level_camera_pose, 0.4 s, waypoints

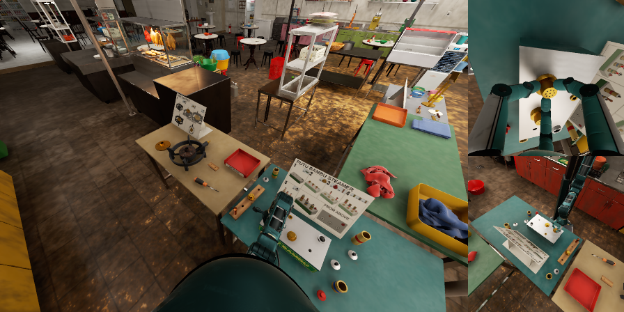R 217 852 323, 28 95 14, 82 -31 47, 27, tips 0 -19 150, 20 12 151, -20 12 152. Base. Camera 971, 0 72 69, 100 0 0
R554713331528595514582469547027t500500500i500500500m500500500 B500500500

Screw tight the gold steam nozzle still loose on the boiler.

R555714332528595486586469459013t500503499i489494495m511493495
